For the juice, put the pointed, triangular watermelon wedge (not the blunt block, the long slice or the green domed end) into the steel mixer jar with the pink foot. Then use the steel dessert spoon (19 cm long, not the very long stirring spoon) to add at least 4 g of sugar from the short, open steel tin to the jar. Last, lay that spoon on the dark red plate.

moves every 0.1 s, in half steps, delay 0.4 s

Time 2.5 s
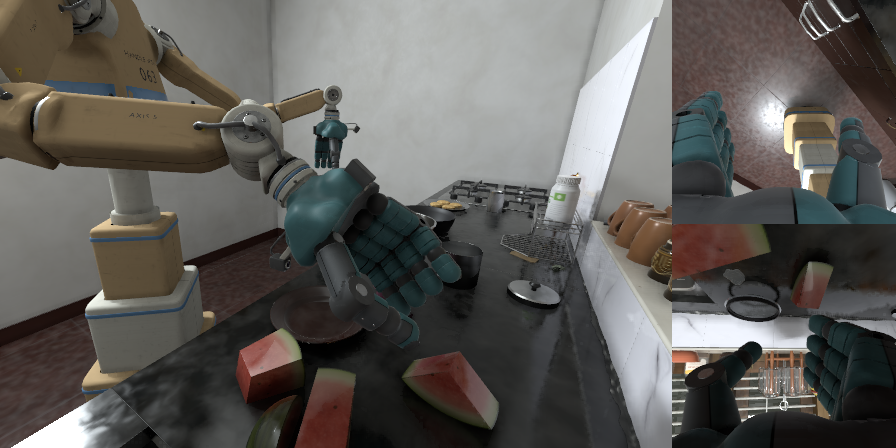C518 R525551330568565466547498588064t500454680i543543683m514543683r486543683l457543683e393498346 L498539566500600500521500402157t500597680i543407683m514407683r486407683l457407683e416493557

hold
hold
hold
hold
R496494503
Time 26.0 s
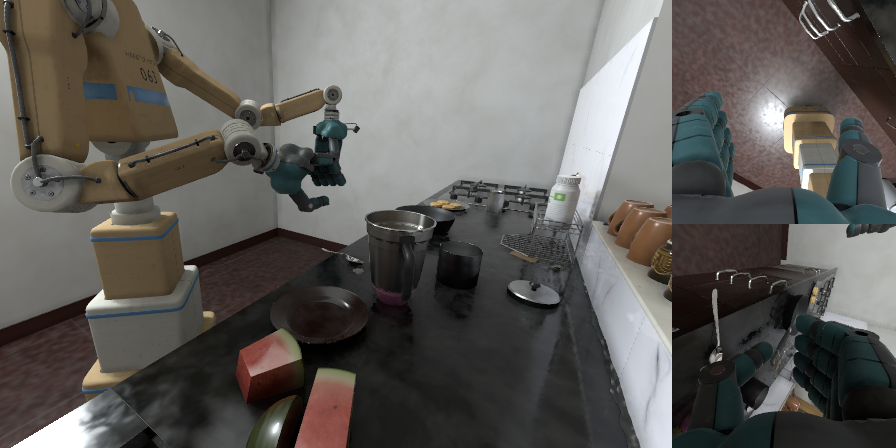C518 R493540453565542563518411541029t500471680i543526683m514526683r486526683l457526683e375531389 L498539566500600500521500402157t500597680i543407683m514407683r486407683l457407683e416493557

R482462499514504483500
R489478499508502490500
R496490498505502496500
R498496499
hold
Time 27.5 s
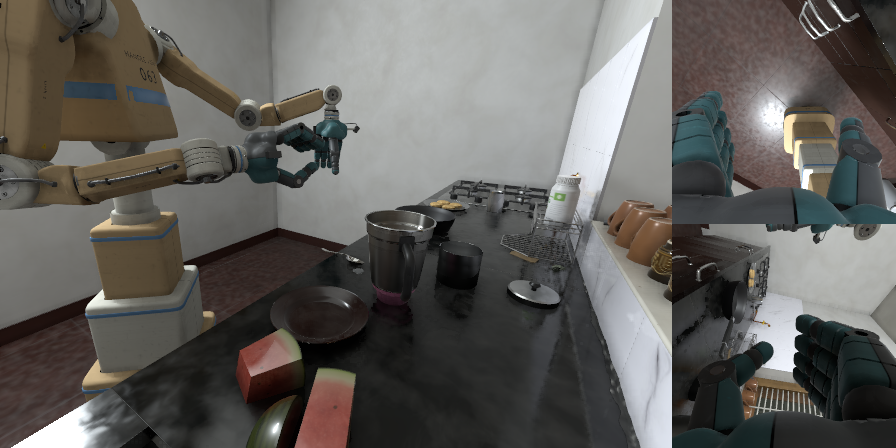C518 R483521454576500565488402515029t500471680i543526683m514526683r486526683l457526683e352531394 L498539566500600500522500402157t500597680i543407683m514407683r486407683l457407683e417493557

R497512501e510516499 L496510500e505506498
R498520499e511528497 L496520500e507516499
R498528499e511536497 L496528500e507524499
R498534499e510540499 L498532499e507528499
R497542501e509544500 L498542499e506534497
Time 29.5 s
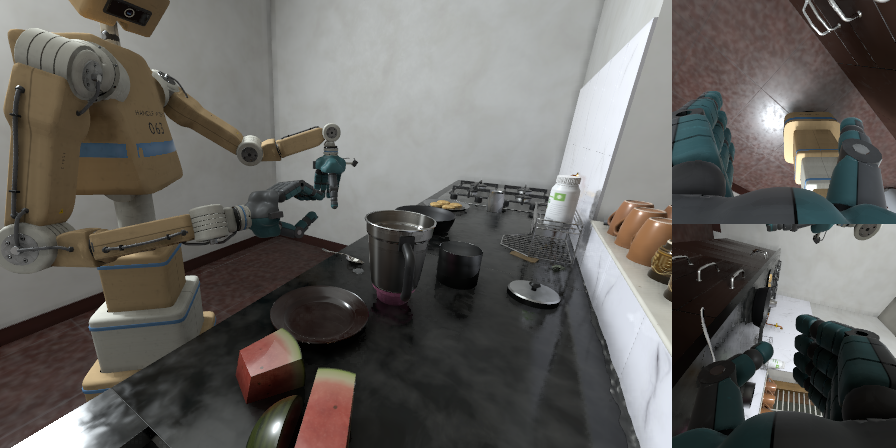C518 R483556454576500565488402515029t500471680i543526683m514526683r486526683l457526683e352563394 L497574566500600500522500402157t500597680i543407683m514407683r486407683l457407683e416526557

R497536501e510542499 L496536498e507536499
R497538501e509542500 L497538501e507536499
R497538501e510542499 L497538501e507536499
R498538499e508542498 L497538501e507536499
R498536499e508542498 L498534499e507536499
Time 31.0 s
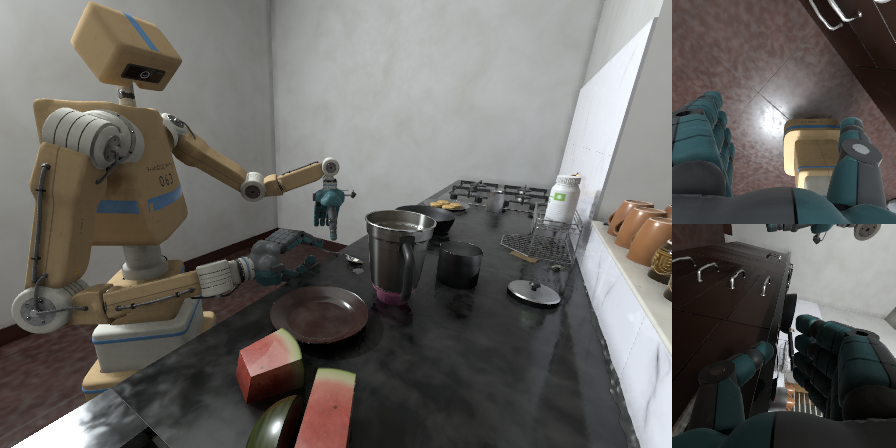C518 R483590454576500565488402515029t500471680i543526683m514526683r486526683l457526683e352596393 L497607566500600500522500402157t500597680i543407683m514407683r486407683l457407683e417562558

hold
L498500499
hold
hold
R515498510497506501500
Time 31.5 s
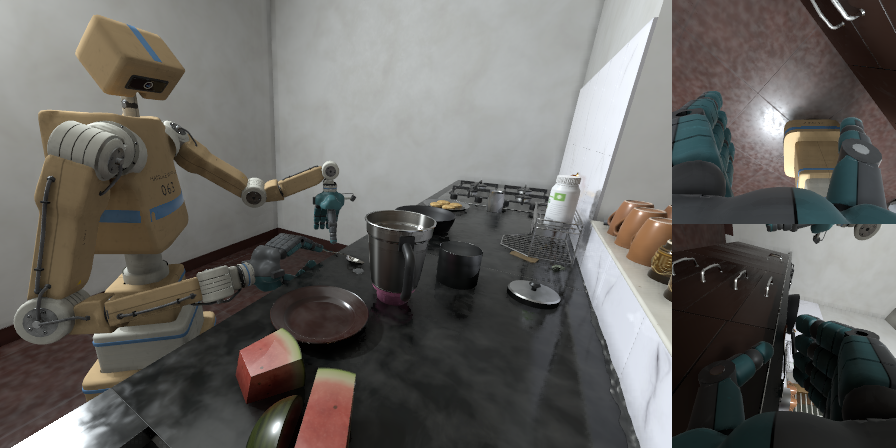C518 R483592454576500565487402515029t500471680i543526683m514526683r486526683l457526683e352602392 L497610566500600500521500402157t500597680i543407683m514407683r486407683l457407683e418568559

R530496521494512503500
R534496526494512503500
R531496522495510502500 L497498501
R526498519497506501500
R521498516
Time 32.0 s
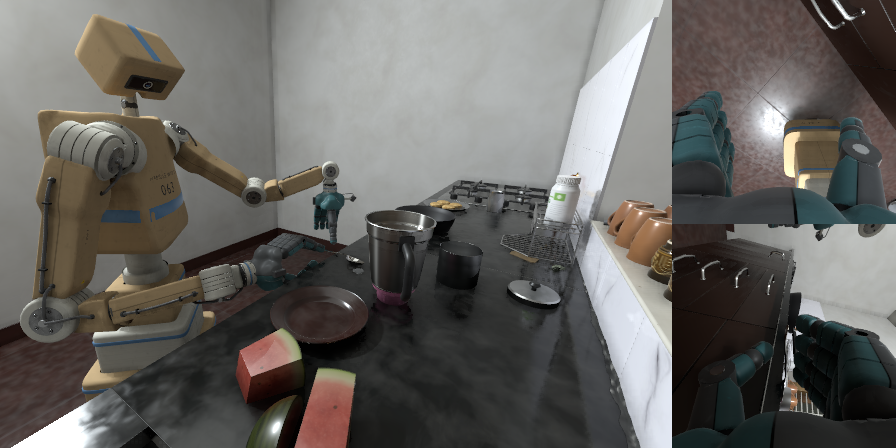C518 R486592455578501562488402517029t500471680i543526683m514526683r486526683l457526683e353602395 L497610566500600500521500402157t500597680i543407683m514407683r486407683l457407683e418568559

R515500510
R510498508
hold
hold
hold
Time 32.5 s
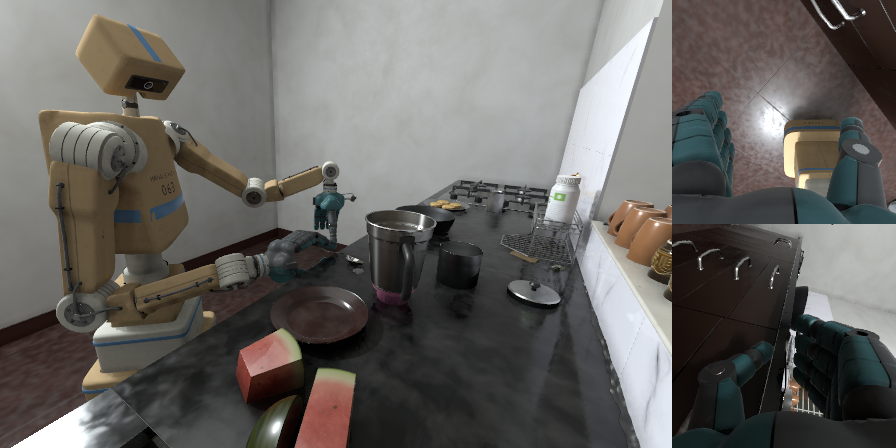C518 R494592461582504558491403520029t500471680i543526683m514526683r486526683l457526683e359605407 L497611566500600500521500402157t500597680i543407683m514407683r486407683l457407683e418568559

hold
hold
R499498497
hold
hold
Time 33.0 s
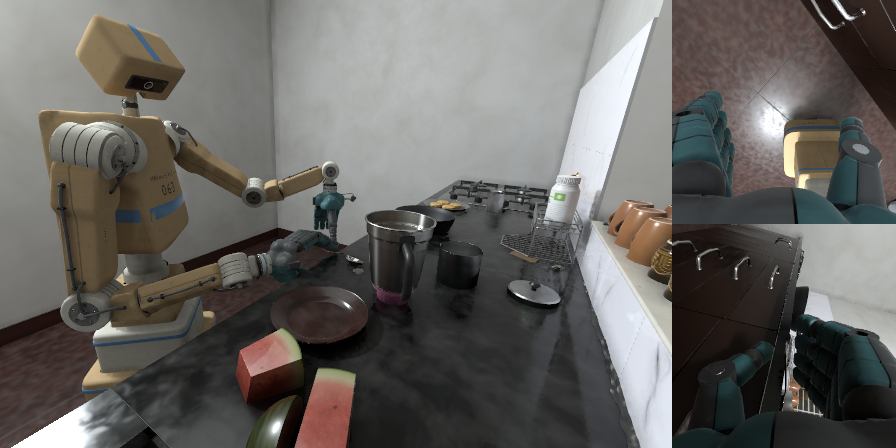C518 R494593461582505558491403520029t500471680i543526683m514526683r486526683l457526683e360606408 L497611566500600500521500402157t500597680i543407683m514407683r486407683l457407683e418568559

hold
Rt500505500i500496500m500496500r500496500l500496500
hold
Rt500505500i500496500m500496500r500496500l500496500
Rt500505500i500496500m500496500r500496500l500496500
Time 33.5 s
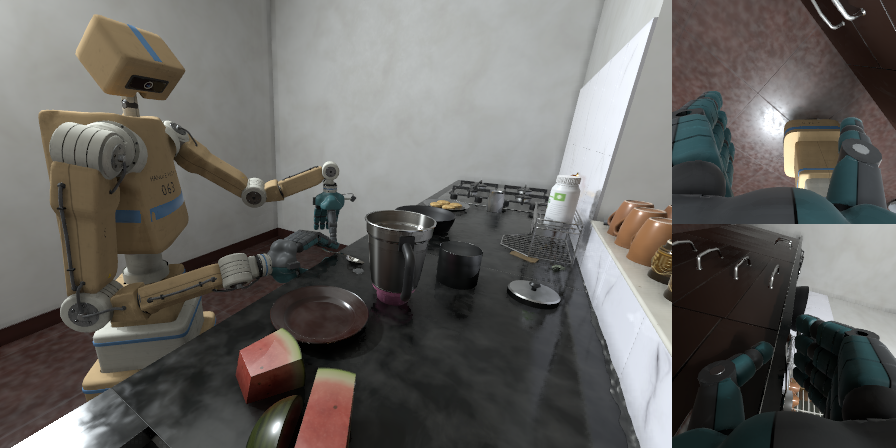C518 R495593461582505558491403520029t500471680i543526683m514526683r486526683l457526683e361606408 L497611566500600500521500402157t500597680i543407683m514407683r486407683l457407683e418568559

Rt500505500i500496500m500496500r500496500l500496500
Rt500505500i500496500m500496500r500496500l500496500
Rt500505500i500496500m500496500r500496500l500496500
Rt500505500i500496500m500496500r500496500l500496500
Rt500505500i500496500m500496500r500496500l500496500
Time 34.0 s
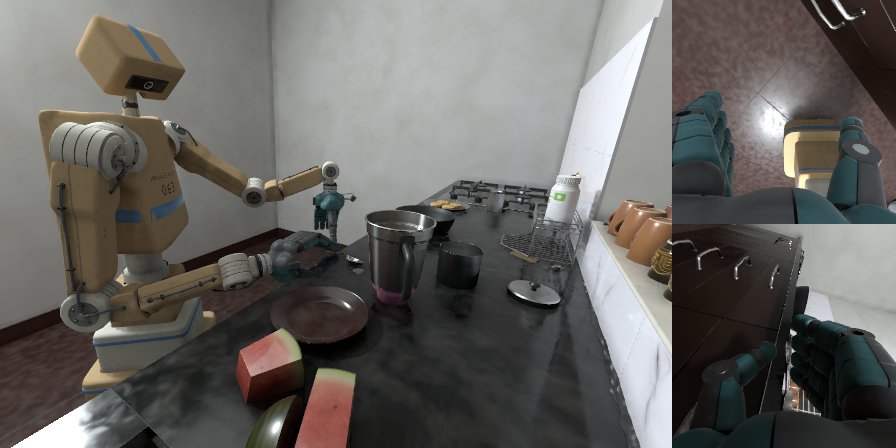C518 R495593461582505558491403520019t500476680i543521683m514521683r486521683l457521683e361606408 L497611566500600500521500402157t500597680i543407683m514407683r486407683l457407683e418568559

Rt500505500i500496500m500496500r500496500l500496500
Rt500505500i500496500m500501500r500496500l500496500
Rt500505500i500496500r500496500l500501500
Rt500505500i500495500r500495500
hold
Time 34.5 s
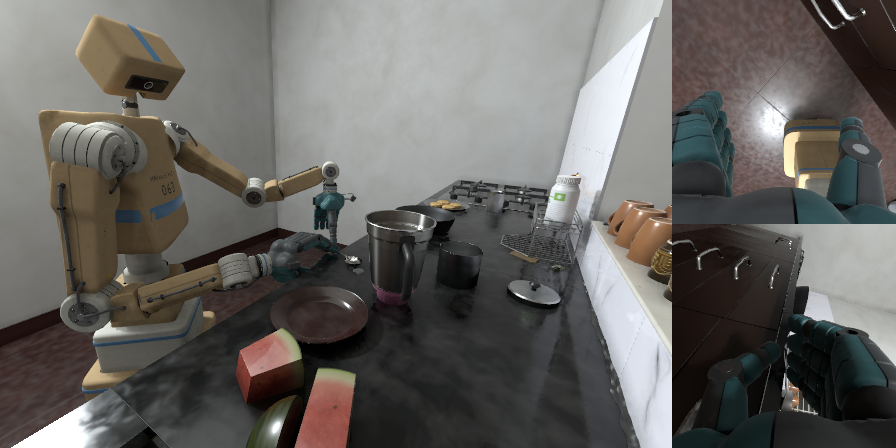C518 R495593461582504558491403520007t500482680i543515683m514515683r486515683l457515683e361606408 L497611566500600500521500402157t500597680i543407683m514407683r486407683l457407683e418568559

Rt500499500
Rt500499500
hold
hold
Rt500504499i500499500m500499500r500499500l500499500
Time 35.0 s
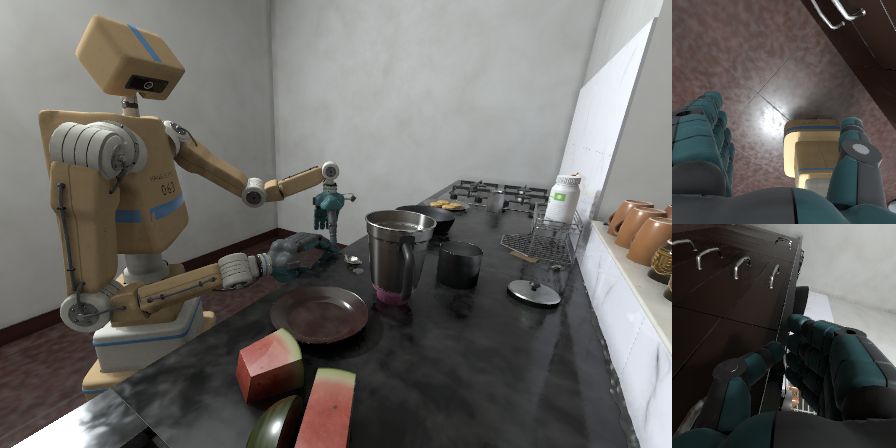C518 R495593461582504558491403520001t500487681i543514684m514514684r486514684l457514684e361606408 L497611566500600500521500402157t500597680i543407683m514407683r486407683l457407683e418568559

Rt500510496i500496499m500496499r500496499l500496499
Rt500516492i500493497m500493497r500493497l500493497
Rt500517492i500492497m500492497r500492497l500492497
R498488499m500491497r500492497l500491497
R498472499r500492497
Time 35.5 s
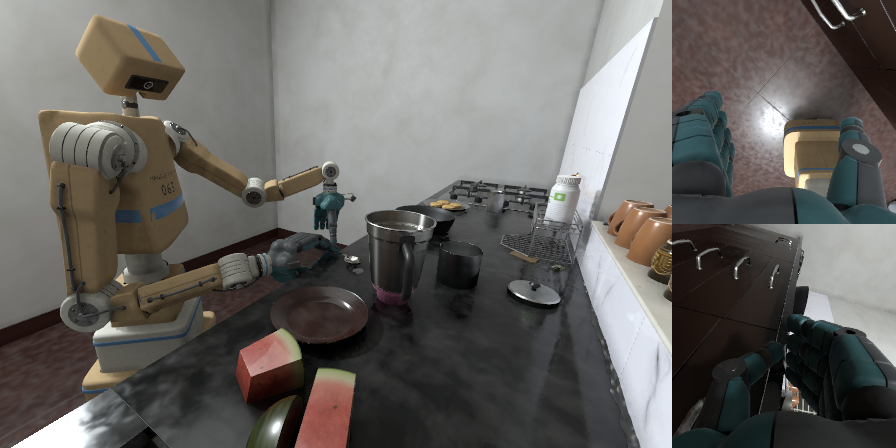C518 R495593461582504558491403521002t500487681i543514684m514514684r486514684l457514684e361606408 L497611566500600500521500402157t500597680i543407683m514407683r486407683l457407683e418568559

R500454500503502499500l500492497
R504440502m500492497
R512432502504504502500
R528424504509508505500
R546426503514516508500
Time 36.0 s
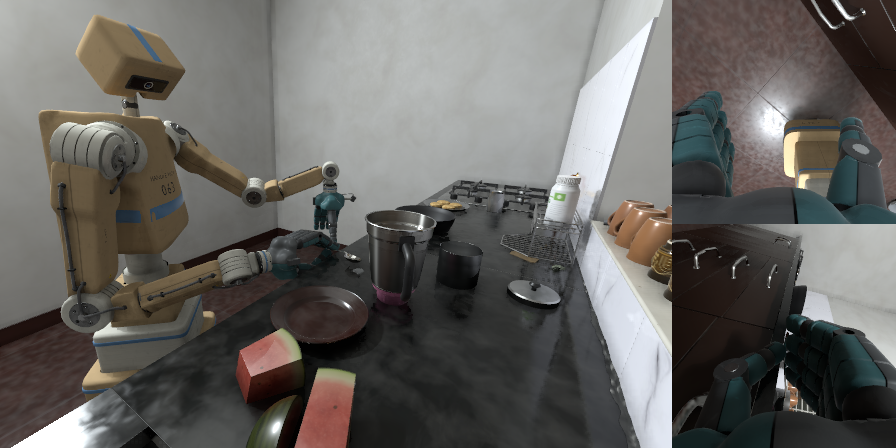C518 R495589461582504557491402520000t500490679i543513683m514513683r486513683l457513683e361606407 L498611566500600500521500402157t500597680i543407683m514407683r486407683l457407683e418568559

R565428502518522510500
R581434499519526511500
R590440495519530511500
R596446491518532510500
R600450489516532509500
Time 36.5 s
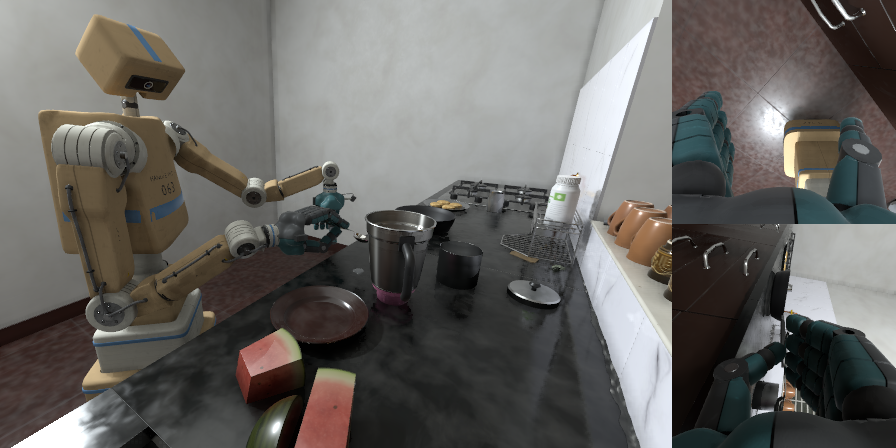C518 R501573462585504552496401514000t500490679i543513683m514513683r486513683l457513683e373606409 L497611566500600500521500402157t500597680i543407683m514407683r486407683l457407683e418568559

R601456487514534508500
R604456486514536508500
R605458487514536508500
R604460486514536508500t500514494
R604460485516538509500
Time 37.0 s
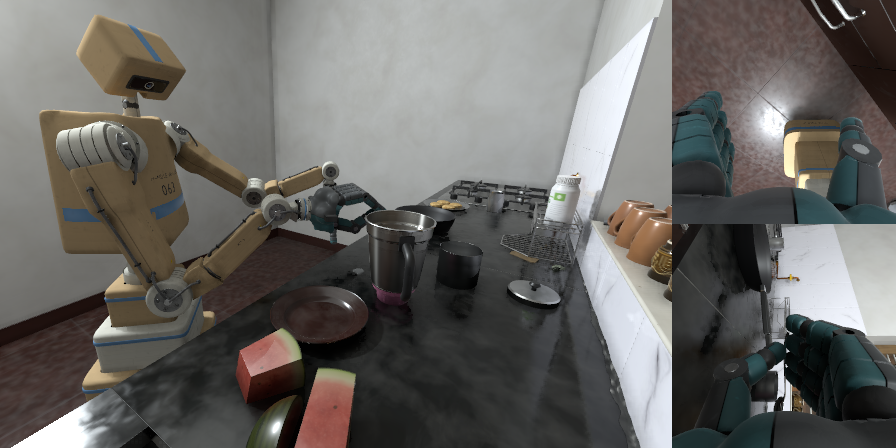C518 R530557459596507527509401495000t500490679i543513683m514513683r486513683l457513683e401602418 L498611566500600500521500402157t500597680i543407683m514407683r486407683l457407683e417568559

R603462484517538507500
R603464484516536504500
R600468484517534502500
R589468483514530499500
R572474485510524499500
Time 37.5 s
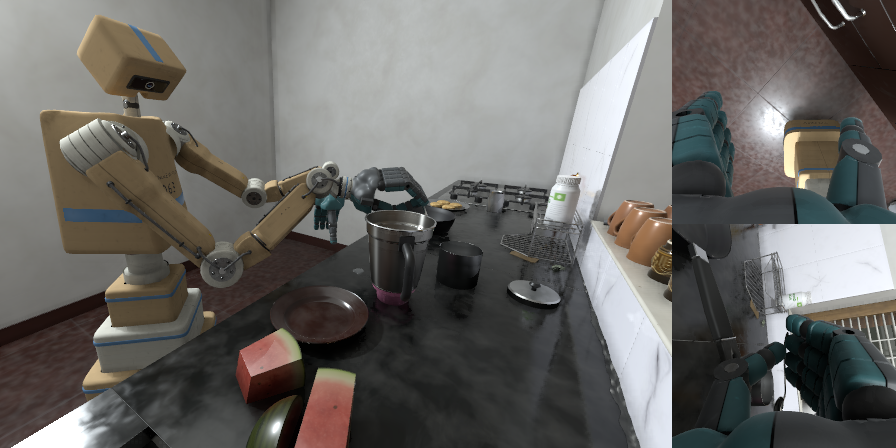C518 R560547455599514496512404476000t500489679i543513683m514513683r486513683l457513683e430586427 L498611566500600500521500402157t500597680i543407683m514407683r486407683l457407683e417569559

R552480488508518498500
R532486492505512498500
R515494494
R502498496
hold
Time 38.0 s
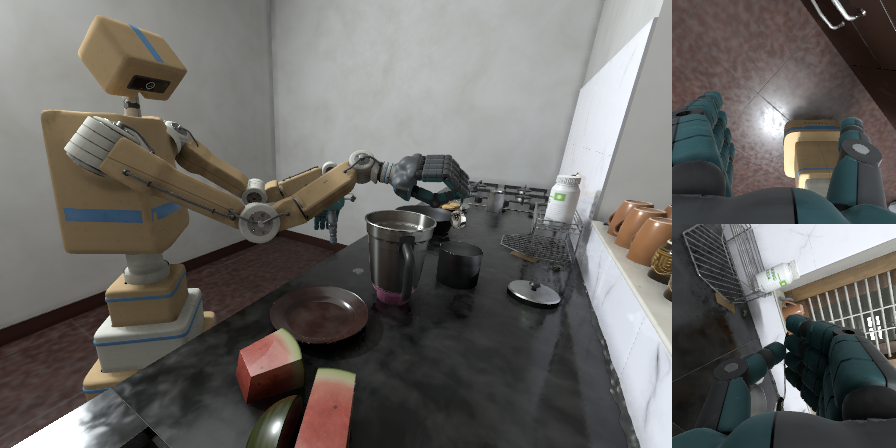C518 R585539451594516471504408461000t500489679i543513683m514513683r486513683l457513683e451560435 L498611566500600500521500402157t500597680i543407683m514407683r486407683l457407683e417569559

hold
hold
R486488483516494495500
R475476466534486492500t500513494m500491496l500491496
R468472455544482490500
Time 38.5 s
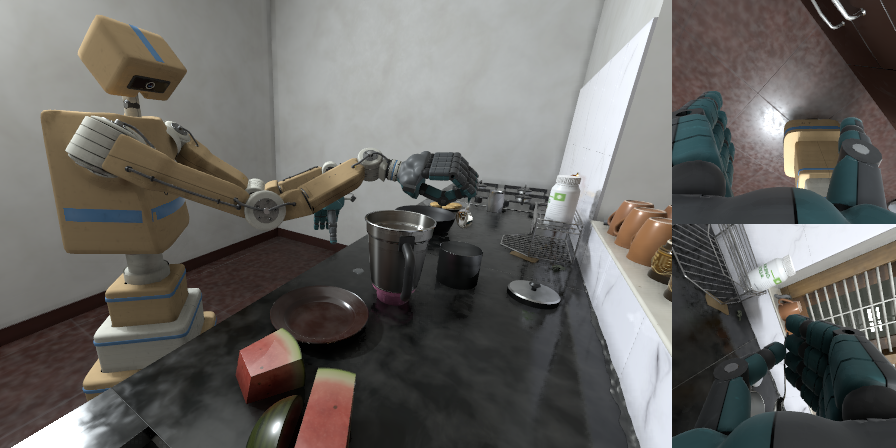C518 R588538450593516468502409459000t500489679i543513683m514513683r486513683l457513683e454553437 L497611566500600500521500402157t500597680i543407683m514407683r486407683l457407683e417569559

R466474454548480488500
R470490459548482488500
R473508462546486487500
R477534467543492485500
R481552473539496483500
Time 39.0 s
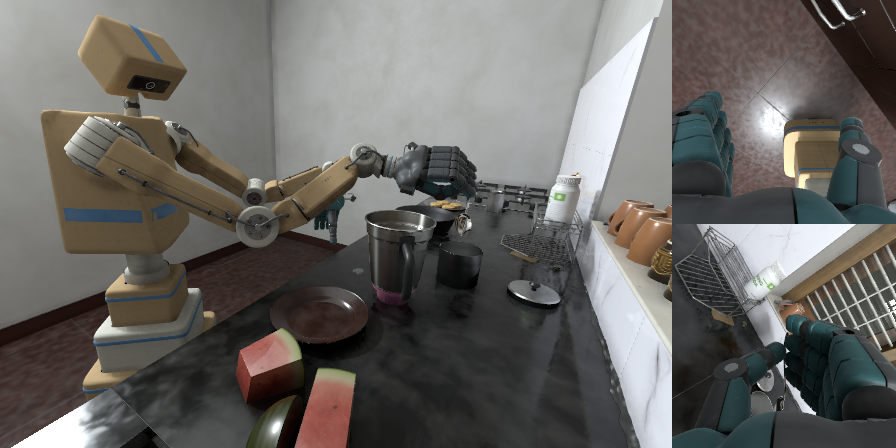C518 R583534444597517482502422437000t500489679i543513683m514513683r486513683l457513683e453560427 L497611566500600500521500402157t500597680i543407683m514407683r486407683l457407683e417569559

R486558481531498485500
R489556487520498488500
R491548491
R492536493496500503500
R493524496484500507500
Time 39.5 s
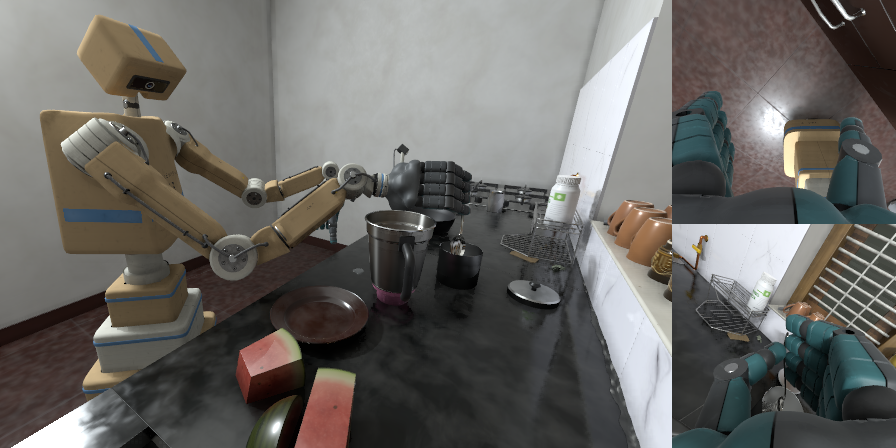C518 R578542435600508496500453412000t500489679i543513683m514513683r486513683l457513683e444573410 L498611566500600500521500402157t500597680i543407683m514407683r486407683l457407683e417569559

R496518500475502512500
R498514504469502515500
R502512508468500517500
R508504514468500517500
R513496518468500517500
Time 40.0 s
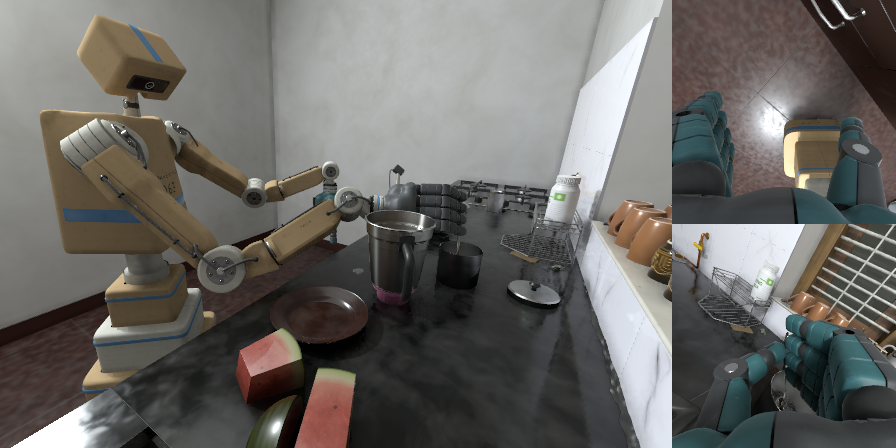C518 R576553433600507496500452412000t500489679i543513683m514513683r486513683l457513683e438579408 L497611566500600500521500402157t500597680i543407683m514407683r486407683l457407683e417569559

R516490520469500515500
R518492521469502515500
R518496521467502514500
R518498521468502512500
R516500520469504510500
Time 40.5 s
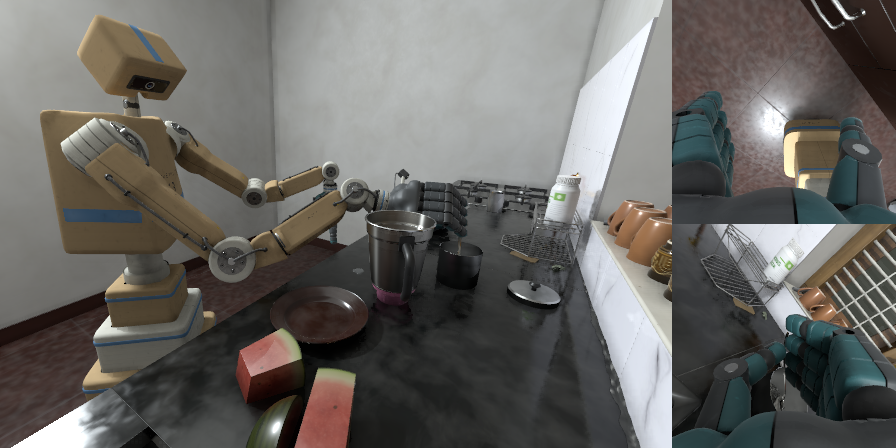C518 R579556437598520492509428431000t500489679i543513683m514513683r486513683l457513683e442575413 L498611566500600500521500402157t500597680i543407683m514407683r486407683l457407683e417569559

R513498521468504508500
R508498523470504504500t500512495m500491496r500492497
R504494523474506502500
R501488523474506497500
R499484522472506493500
